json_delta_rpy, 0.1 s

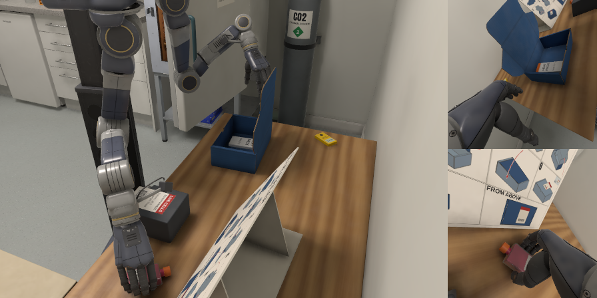R 220 -564 819, 0 0 -100, 54 -84 0, 50, tips 15 13 124, 21 78 125, 4 79 126, -12 79 122, -27 78 109. L 372 254 938, 0 0 -100, -63 78 0, 96, tips 15 9 124, 21 -102 126, 4 -102 126, -13 -102 122, -28 -101 104. Base. Camera 490 -1038 1507, -15 82 -56, 98 18 -1

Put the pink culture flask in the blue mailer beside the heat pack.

{"right": {"grip": 0.44, "thumb": {"thumb_x": 0.0, "thumb_y": 1.1, "thumb_z": 0.0}, "index": {"index_x": 0.0, "index_y": -1.3, "index_z": 0.0}, "middle": {"middle_x": 0.0, "middle_y": -1.4, "middle_z": 0.0}, "ring": {"ring_x": 0.0, "ring_y": -1.4, "ring_z": 0.0}, "little": {"little_x": 0.0, "little_y": -1.4, "little_z": 0.0}}}
